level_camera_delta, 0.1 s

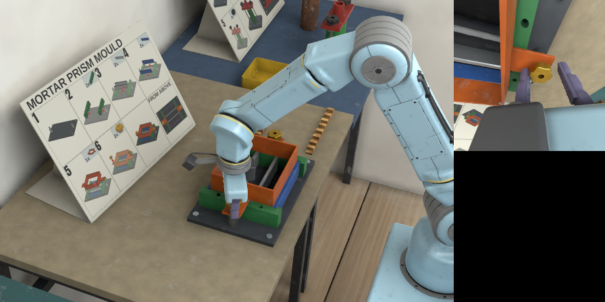R 30 1018 1110, -1 100 0, 8 0 -100, 42. Camera 1893, 1 63 78, 100 -2 0

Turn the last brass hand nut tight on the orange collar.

R492500501501453499500
